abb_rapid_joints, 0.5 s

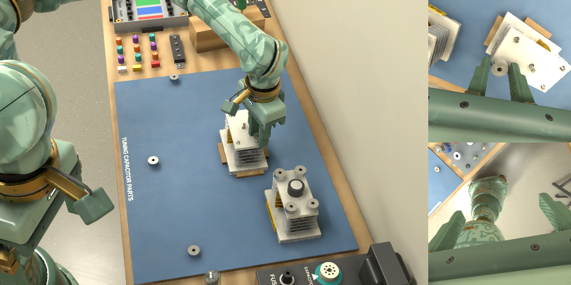R joints 137 47 -102 106 -101 127 -166, 385 -221 1308, 0 0 -100, 0 -100 0, 110. L joints 73 53 -81 88 108 -98 -70, 494 336 962, 0 0 -100, -71 71 0, 28. Torso joints 408. Base. Camera 663 -512 1864, -20 65 -73, 95 30 0
T_ROB_R: MoveAbsJ [136.9,46.6,-101.7,105.6,-101.2,126.7,-165.5], vmax, fine, tool0;
T_ROB_R: g_MoveTo 110.0;
T_ROB_L: MoveAbsJ [73.4,53.4,-81.4,88.2,107.7,-97.7,-70.5], vmax, fine, tool0;
T_ROB_L: g_MoveTo 28.5;
Set_torso [408.2];
Set_base [0.0,0.0,0.0];

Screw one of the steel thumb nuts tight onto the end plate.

T_ROB_L: MoveAbsJ [78.2,53.5,-88.2,88.2,108.8,-94.3,-8.2], vmax, fine, tool0;
